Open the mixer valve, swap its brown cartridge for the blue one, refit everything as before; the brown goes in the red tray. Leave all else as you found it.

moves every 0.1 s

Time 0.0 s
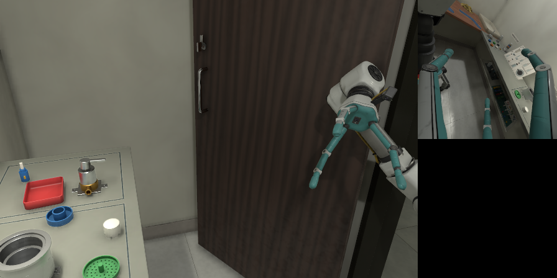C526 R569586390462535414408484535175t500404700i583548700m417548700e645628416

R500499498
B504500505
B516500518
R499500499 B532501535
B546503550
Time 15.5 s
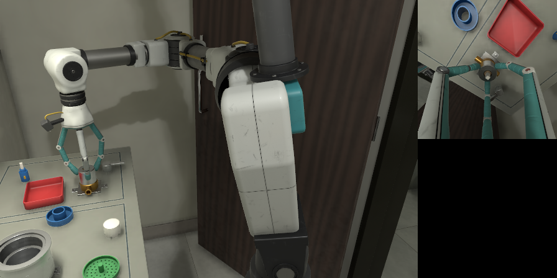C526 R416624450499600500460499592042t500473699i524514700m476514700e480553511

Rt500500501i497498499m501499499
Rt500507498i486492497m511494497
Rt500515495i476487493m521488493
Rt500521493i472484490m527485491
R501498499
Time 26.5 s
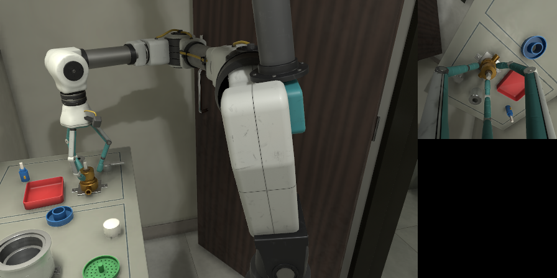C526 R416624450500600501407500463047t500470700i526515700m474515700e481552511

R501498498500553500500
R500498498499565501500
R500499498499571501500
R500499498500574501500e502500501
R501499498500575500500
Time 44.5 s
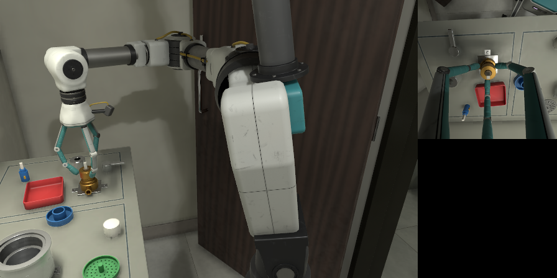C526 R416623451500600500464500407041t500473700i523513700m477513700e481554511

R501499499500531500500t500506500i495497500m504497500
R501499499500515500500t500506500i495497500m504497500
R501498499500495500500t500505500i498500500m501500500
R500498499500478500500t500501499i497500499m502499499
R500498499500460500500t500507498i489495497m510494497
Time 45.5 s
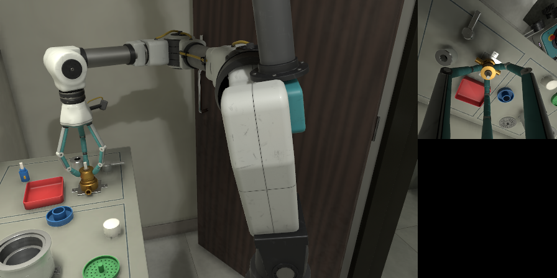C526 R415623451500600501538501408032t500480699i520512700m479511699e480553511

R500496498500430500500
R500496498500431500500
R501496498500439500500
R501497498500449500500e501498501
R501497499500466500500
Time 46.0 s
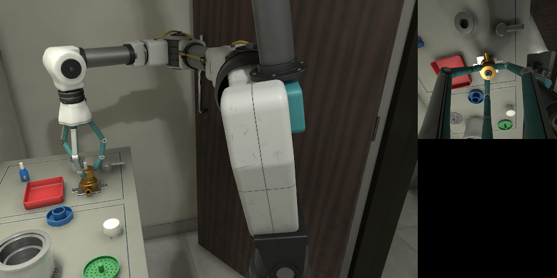C526 R415622450500600500593500464032t500480699i521511700m480512699e480553511

R501497499
hold
hold
hold
Ri478486492m523490492
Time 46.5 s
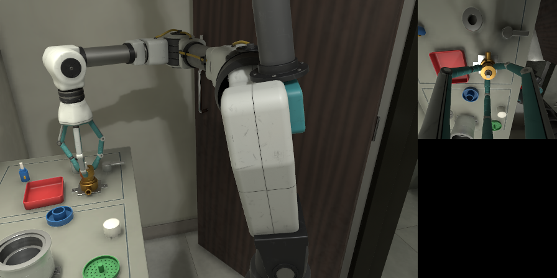C526 R415622450500600500597500475032t500480699i521511700m480512699e480552511

R501497499
R501489499
R502479499
R502465499
R501456499
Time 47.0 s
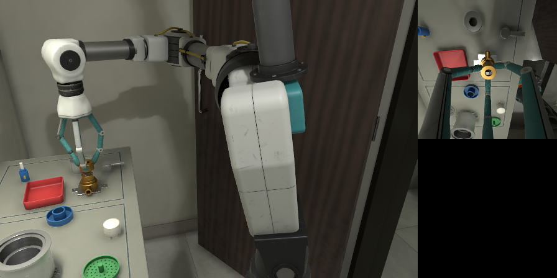C526 R415616450500600500597500475032t500480699i522510700m481513699e480551511

R501456501i476488491m521489492
R501465506
R501477520
R501488536
R502498552
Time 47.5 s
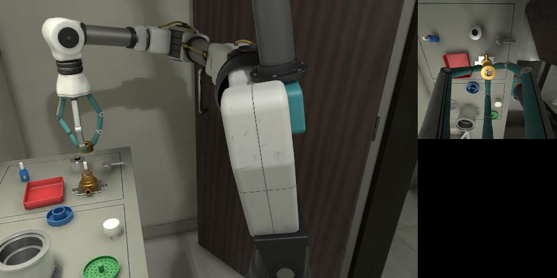C526 R415606457500600500597500475032t500480699i522510700m481513699e482547512

R502506562
R502515567e540503516
R502521568i475489491
R502529566501500500500
R501536561
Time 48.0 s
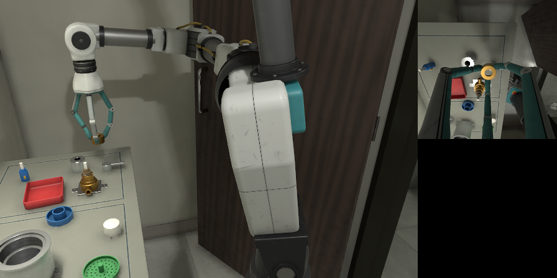C526 R416613482500600500597500475032t500480699i522511700m480512699e496549518

R501545553
R501549542
R502546529501500501500
R502539517
R501528507
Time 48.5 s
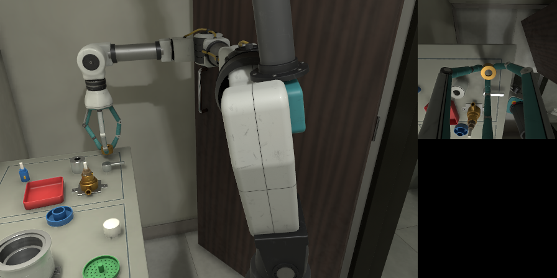C526 R416630496500600500597500475032t500480699i521511700m480512699e502553519

R501519502
R501511500
hold
hold
hold
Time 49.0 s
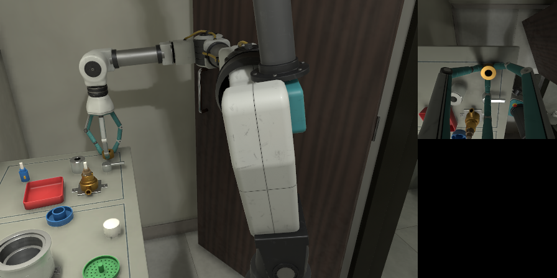C526 R416634497499600501597501475032t500480699i521511700m480512699e503554519

R501499499t500511497i482491494m516492495
R501498499t500504499i494497499m506497499
Rt500499500i501500500m499500500
Rt500499500i501501500m499501500
Rt500498500i501501500m499501500
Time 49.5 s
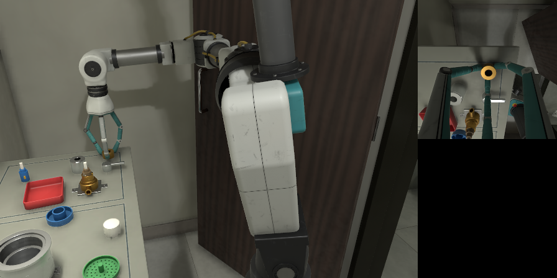C526 R416634497500600501597501475036t500478699i523512700m478513699e503554519

R501498498t500498500i501501500m498501500
R501495498t500493500i504502500m495503500
R501491498500499500500t500492500i505503499m494503500
R501481498500497500500i503502499m497501500
R501471497500493500500t500497500m499500500
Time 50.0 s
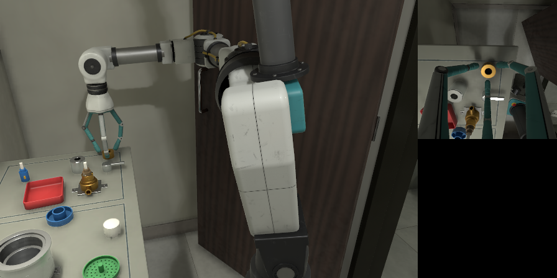C526 R416631497500600500597500476049t500470699i528515699m473516700e503554520

R500459488500488500500
R500450476500482500500t500502500i498500500m502498500
R500450460500479500500t500504500i496498500m504497500e484488496
R500455447500477500500m504497500e478488494
R501464438500476500500t500504500i496498500m504498500
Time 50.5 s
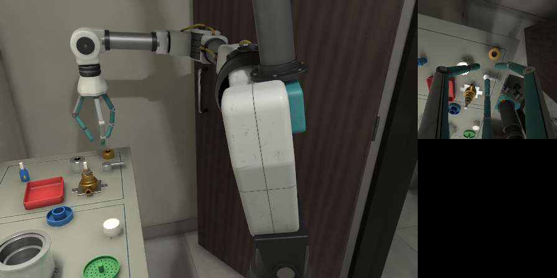C526 R415614485499600500600501500041t500473699i524513699m477513699e499550519

R501472432501476500500i496498499m505497499
R501480429500476499500t500511497i486492496m514492495
R501486428500476499500t500501500i498499500m503499500
R500495432500476499500t500498501i503502502m496503502
R500502440500476500500t500494502
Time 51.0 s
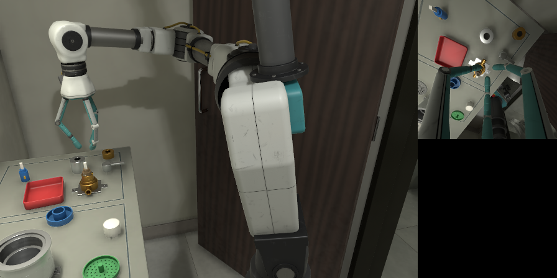C526 R415608459500600501595500532033t500476699i520512699m481511699e486548514

R501512456500477500500i503502501
R501521473500477500500e488506494
R501530487500479500500
R501535495499482500500t500502500i497498500m503498500
R501532498499487500500t500505500i495497500m505497500
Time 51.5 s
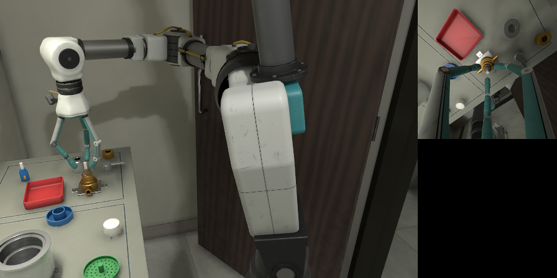C526 R415618450500600501582500557034t500476699i520512700m480512700e479550511

R501525499499492500500
R501514499t500505500i495497500m505497500
Rt500505500i495497500m505497500
R501502499t500505500i495497500m505497500
Rt500505500i499500500m501499499
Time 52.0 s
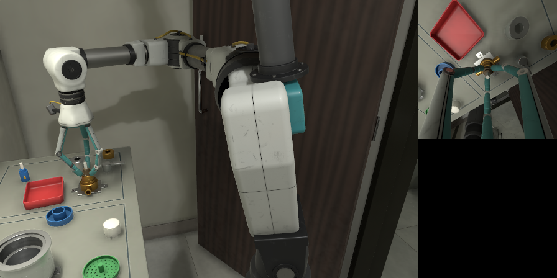C526 R415623450500600500579500561021t500484700i515508700m485509700e480553511

Rt500501500i497499499m503498499
Rt500511496i484491493m517490493
Rt500521491i471483486m530483486
Rt500528488i464479481m538478480
Rt500526489
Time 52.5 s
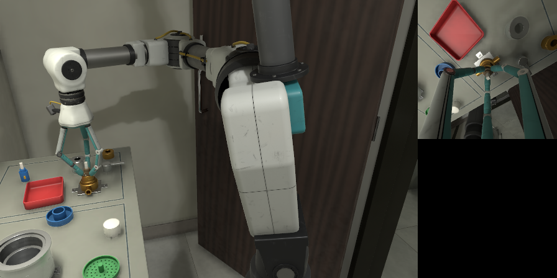C526 R415623450500600500579500561017t500487698i513508699m486509700e480553511

hold
R501498499
R501493499
R501486499
R501480499
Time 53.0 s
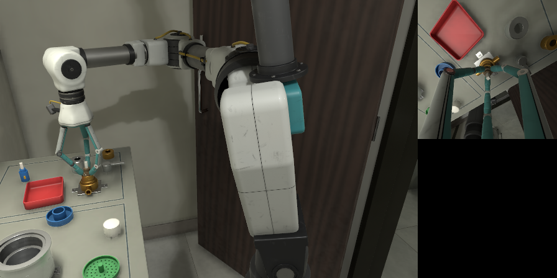C526 R415622450500600500579500561017t500487698i513508699m486509700e480553511

R501475498
R501474498
R500475498
R501476498
hold
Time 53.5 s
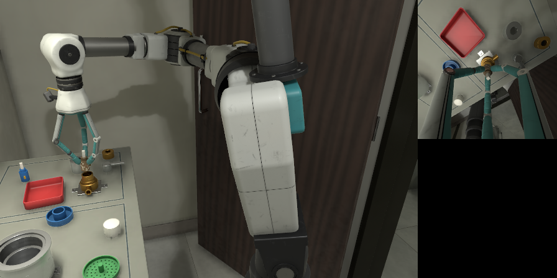C526 R415613450499600500579501561017t500487698i513508699m487509700e480550511

R501496499
hold
hold
hold
R493492496501497500500t500521491i470482485m531480484
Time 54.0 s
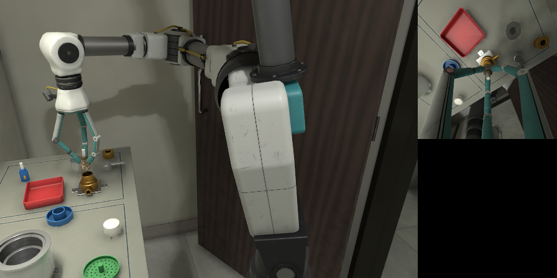C526 R415613450500600500579500561017t500487698i513508699m487509700e479550511

R484487493501494500500t500519493i473484488m528482487
R465486486501487500500t500516494i476486489m525484488
R449492481500482500500t500515495i478487491m524485490e459495473
R438503477500478500500t500514495i479488491m522486490
R437514476500477500500t500513496i480489492m521487491
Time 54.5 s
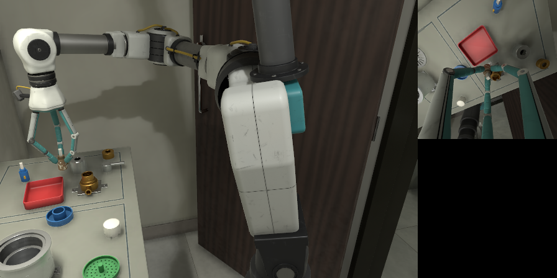C526 R399611445500600500566500575017t500486698i513508699m486509700e468548504

R450524481500480501500
R466528487500485501500t500513496i481489493m520488492
R482522493t500513496i482490493
hold
hold
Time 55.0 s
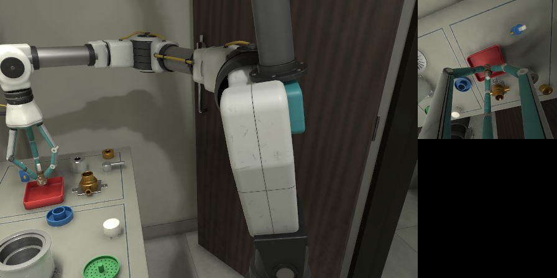C526 R388620441500600500553500585018t500486698i513507699m486509700e458551495

hold
Rt500512496m519489492
hold
R501500499
R501507499
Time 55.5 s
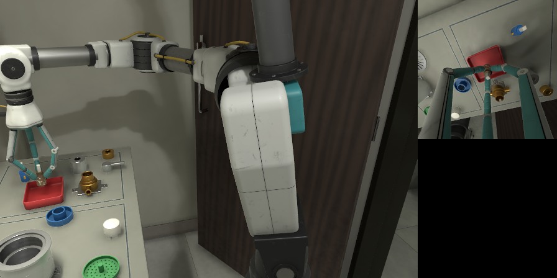C526 R388620440500600500553500585018t500486698i513507699m486509700e458552496

R501515499
R501521499
R501522499
R501520499m518489493
R501515499
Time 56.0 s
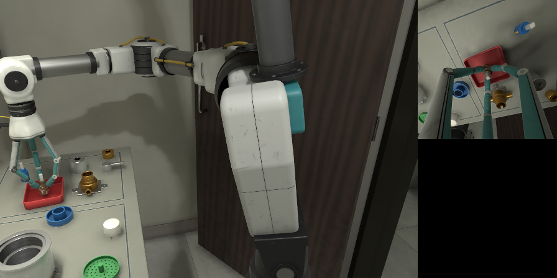C526 R388628441500600500553500585018t500486698i513507699m486509700e458555495

R501509499
Ri483490493
hold
hold
Rt500506498i491495497m509494497
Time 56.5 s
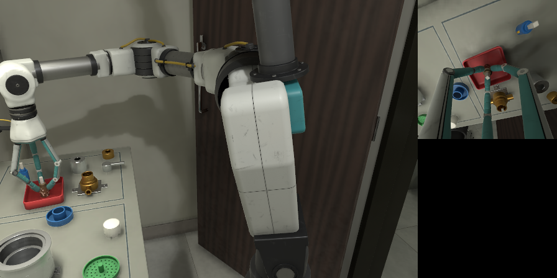C526 R388629440500600500553500585018t500485698i513507699m486509700e458556495

R501499500t500501500i500500501m500500501
Rt500499500i501501500m499501500
Rt500499500i501501500m499501500
R501499499t500498499i501501499m498501499
Rt500497500i502501500m498501500
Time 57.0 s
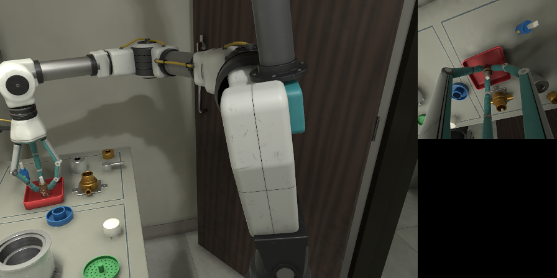C526 R388629441500600500553500585023t500483698i515509699m484510700e458556496

Rt500491501i508505500m492504500
Rm493503500
R500495499
R501491499t500498500
R501481499
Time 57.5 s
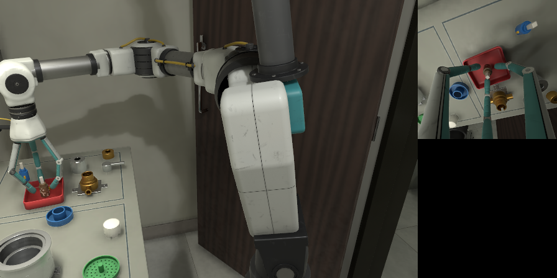C526 R388628441500600500553500585040t500474699i523513699m476513700e458556495

R501472499
R500465499
R499463501501498500500
R494468505500490500500
R488476511500481501500
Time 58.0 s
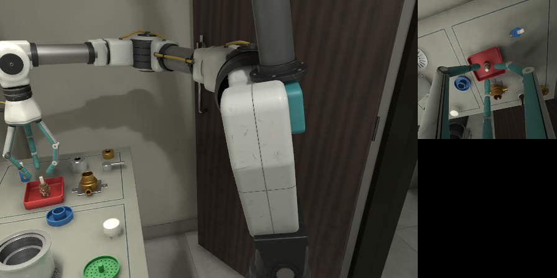C526 R387616441499600500549500587041t500474699i523513699m476513700e458551495

R483483516500470501500
R480489519501461501500
R479492520501455502500
R478495521501453502500
R478496521501454502500
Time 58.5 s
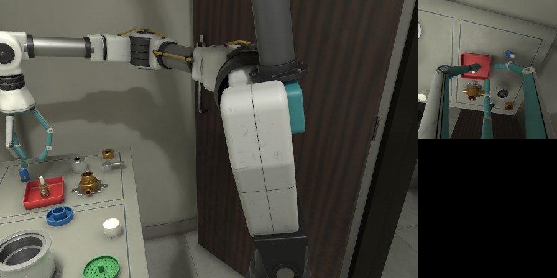C526 R379613449498600500499500600041t500474699i523513699m476513700e457549495

R477498521501457502500e496496496
R477499521501467502500
R478500521501477501500
R478502521
R479504520
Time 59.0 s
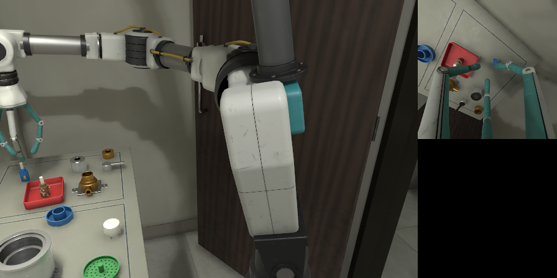C526 R370613457497600499463499593041t500474699i523513699m476513700e455548492

R481508517
R485511514500499501500
R491510509
hold
hold
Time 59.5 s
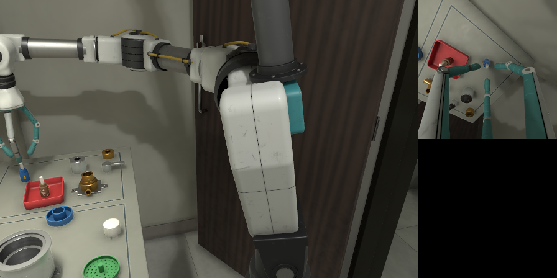C526 R365617462496600499462499593041t500474699i523513699m476513700e453549490

hold
hold
R500503498501497500500
R499508496501494499500
R499513495501489498500
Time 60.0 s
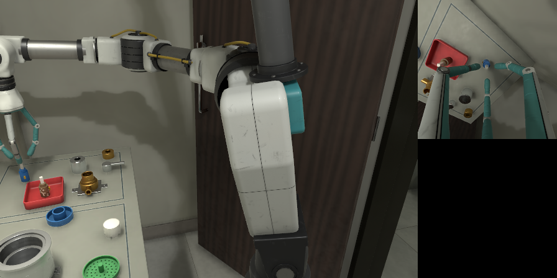C526 R364619462497600500459499591041t500474699i523513699m476513700e453550490

R499516495501487497500
R500517496501488497500
R500518498501492498500t500502500i498499500m503499500
R501518498t500504500i496498500m505497500
R501516499t500504500
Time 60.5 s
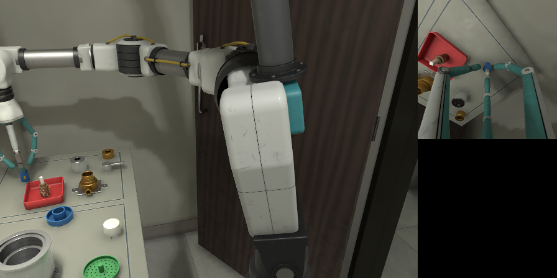C526 R364626461500600500448500585034t500477699i521512699m480511700e450552487

R501510499t500504500i496498500m505497500
Rt500504500i496498500m505497500
Rt500504500i496498500m505497500
Rt500504500i496498500m505497500
R501499499t500504500i496497500m505497500
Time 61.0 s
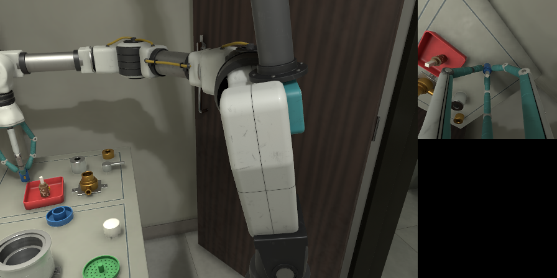C526 R364628461500600501448499585020t500483699i515509699m487507700e450554487

Rt500504500i496497500m505497500
Rt500504500i496497500m505497500
Rt500504500i496498500m501500499
Rt500499500i495497500m501500499
Rt500504498i494496497m508496497
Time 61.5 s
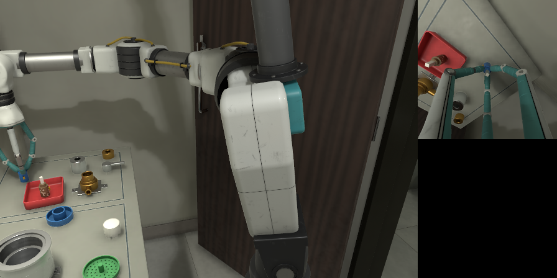C526 R364628461500600500448499585014t500485700i511507700m490506700e450554487

Rt500509497i488493495m514492495
Rt500512496m515491494
R501497499500499500500t500511497m512493496
R502490499500497500500i488493495m512492495
R506480498500494500500
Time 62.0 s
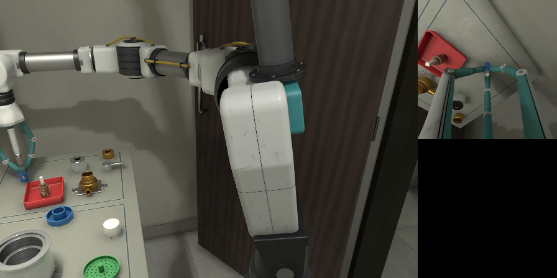C526 R364627461500600500447500585011t500486699i511507699m492505699e450554487

R517468495500485500500i488492495m512491495
R530460492500475500500
R545460490500465500500t500511496i487491494m513490494
R556465488500459500500
R564473487500456500500i486491494
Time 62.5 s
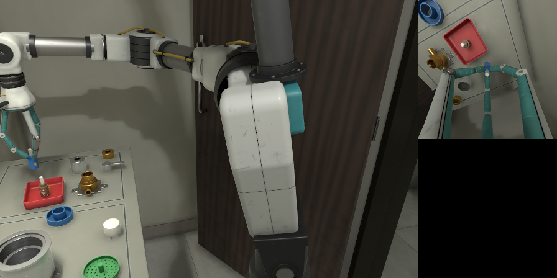C526 R378614458499600501419499559011t500486699i511506699m492505699e458549495

R568480486500455499500t500513496i484490493m515489493
R571486485500455499500i484489493m516488493
R571491485500455499500
R569497485500456499500
R565503486501459498500e535502522
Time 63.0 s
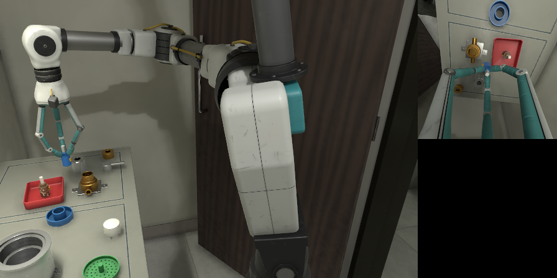C526 R404610453498600500400498504011t500486699i511506699m492505699e473548507

R552509488500468498500
R537513491500477499500
R522511494500487499500
hold
R504502498500498499500
